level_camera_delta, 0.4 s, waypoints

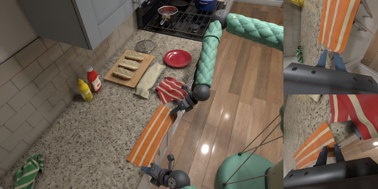R 116 913 621, -66 76 0, 60 52 61, 23. L -57 910 286, -67 62 42, 55 79 -29, 24. Base. Camera 1366, -6 76 64, 100 8 0

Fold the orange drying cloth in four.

R509491502500500499501 L510490494500500500500 B500500500
